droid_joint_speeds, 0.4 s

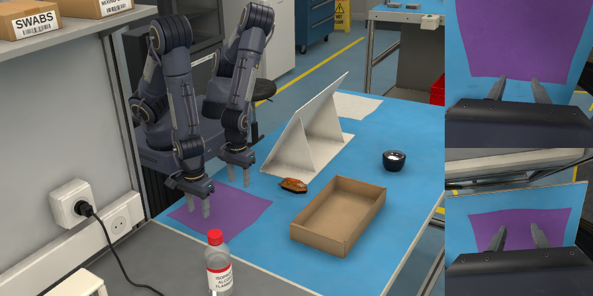R joints -4 39 -32 133 9 6 61, 301 -288 56, 0 1 -100, -100 -1 0, 49. L joints -40 63 7 109 -43 30 -4, 303 -87 55, 0 0 -100, -100 0 0, 50. Torso joints 586. Base. Camera 1141 -1104 880, -59 66 -47, 78 63 -8

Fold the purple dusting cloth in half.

[0.21, 0.18, 0.16, -0.05, 0.01, -0.17, -0.03, 0.56, -0.04, 0.15, -0.08, -0.05, -0.05, -0.12, 0.06, 0.54, 0.000, 0.000, 0.000, 0.000]
